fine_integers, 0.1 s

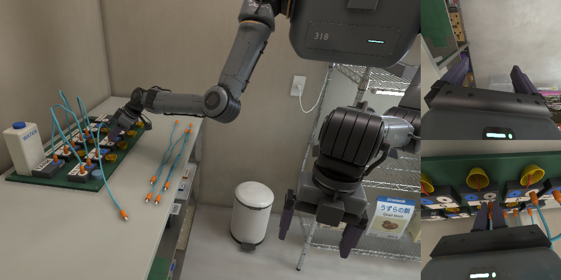R 139 -768 80, 23 -58 -78, 93 37 -1, 12. L 534 -31 226, 0 0 -100, 0 100 0, 94. Base. Camera 905 -124 590, -84 -25 -48, -32 95 6
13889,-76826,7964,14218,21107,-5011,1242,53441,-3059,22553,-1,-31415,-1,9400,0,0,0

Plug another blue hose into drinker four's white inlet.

13874,-76818,7655,14170,20942,-4960,42,53442,-3059,22554,-1,-31415,-1,9400,11,-2,0
